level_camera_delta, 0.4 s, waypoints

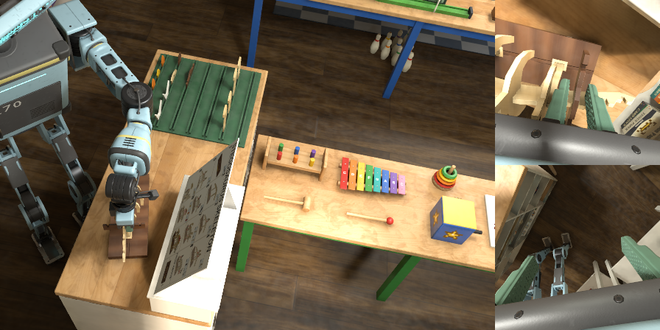R -680 1194 657, 0 100 0, -79 0 -61, 110. L -231 1406 766, 2 100 0, 10 0 -100, 22. Base. Camera 1567, 8 81 58, 100 -9 0

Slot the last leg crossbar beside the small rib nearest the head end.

R500500500 L501430503500500500500
